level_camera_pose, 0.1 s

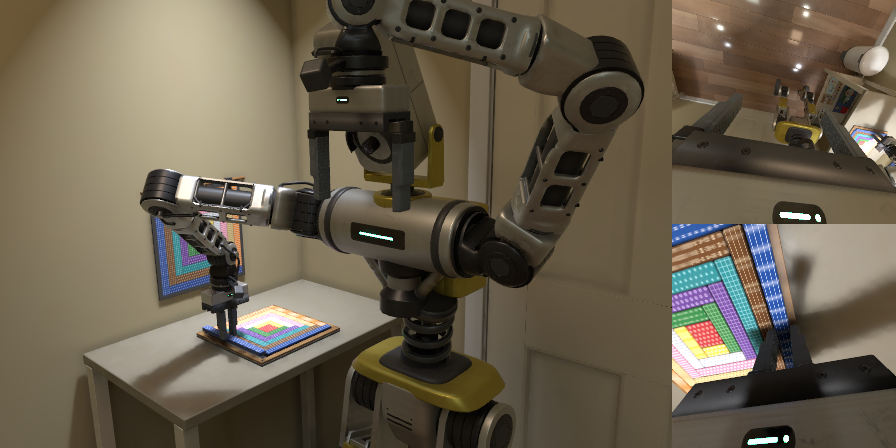R -289 590 1376, 0 100 0, -69 0 -73, 19. L 23 118 659, 0 100 0, -72 0 69, 110. Base. Camera 628, -1 22 97, 100 3 0
R428648594500600500431500427019 L506529415500600500428500569110 B500500500

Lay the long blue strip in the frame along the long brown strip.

R429648595500600500431500427000
